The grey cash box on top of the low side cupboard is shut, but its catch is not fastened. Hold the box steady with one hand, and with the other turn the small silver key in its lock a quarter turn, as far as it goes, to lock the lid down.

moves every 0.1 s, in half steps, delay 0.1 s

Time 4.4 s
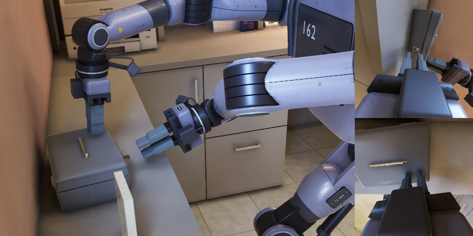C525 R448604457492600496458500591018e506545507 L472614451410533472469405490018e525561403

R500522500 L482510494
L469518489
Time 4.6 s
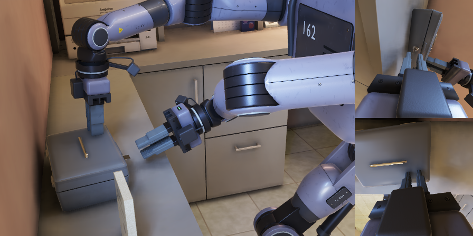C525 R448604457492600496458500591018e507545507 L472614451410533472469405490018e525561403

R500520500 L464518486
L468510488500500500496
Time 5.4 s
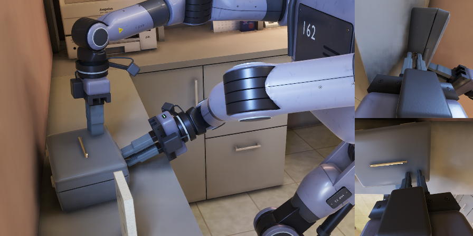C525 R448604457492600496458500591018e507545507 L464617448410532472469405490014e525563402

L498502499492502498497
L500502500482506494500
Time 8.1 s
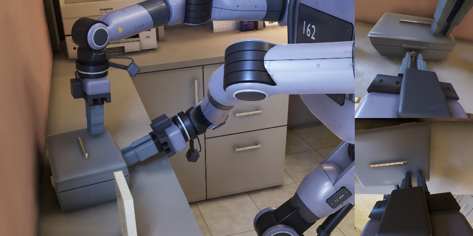C525 R448604457492600496458500591018e507545507 L464617448410532472472505596033e525555407

R500468500500500500540 L553498521500500500540e501516498
R500430500500500500540 L572490527500500500536e502516504
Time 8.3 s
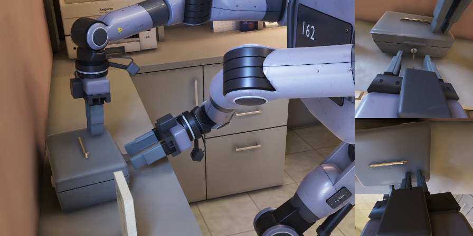C525 R448603457492600496458500591018e507545507 L468617449410533472472505596058e525557406

R500414500500500500540 L578480529e502516504
R501420498500500500540 L571470525e502512504
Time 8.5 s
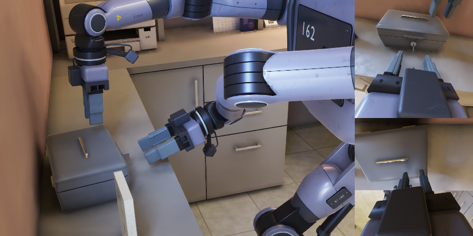C525 R448594457492600496458500591045e507542507 L476616453410533472472505596058e525558407

R500446500500500500536 L550472517e502504508
R500474500 L523486508e501500505
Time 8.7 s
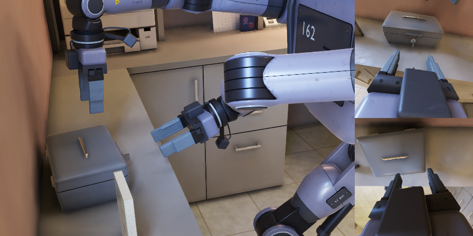C525 R448586457492600496458500591085e508538506 L483612455410533472472505596088e525560407

hold
hold
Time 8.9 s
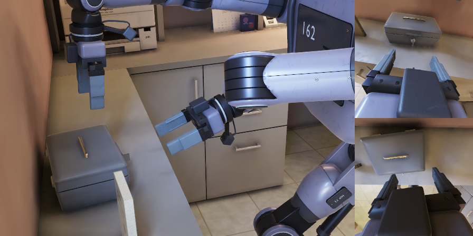C525 R448585457492600496458500591094e508536505 L485611456410533472472505596094e525560408

hold
hold
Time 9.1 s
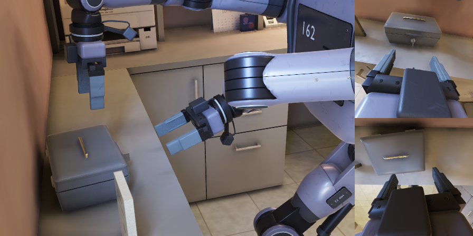C525 R448585457492600496458500591094e508536505 L485611456410532472472505596094e525560408

hold
hold
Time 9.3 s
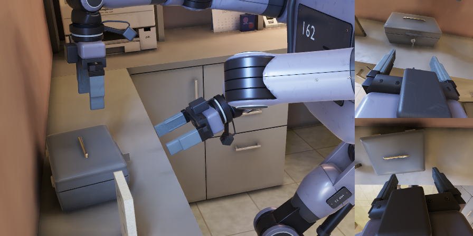C525 R448585457492600496458500591094e508536505 L485611456410532472472505596094e525560408

hold
hold
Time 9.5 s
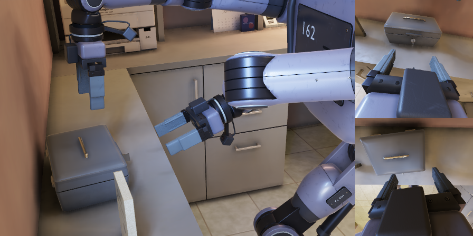C525 R448585457492600496458500591094e508536505 L485611456410532472472505596094e525560408

hold
hold
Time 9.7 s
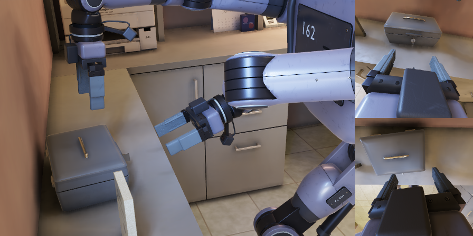C525 R448585457492600496458500591094e508536505 L485611456410532472472505596094e525560408

done
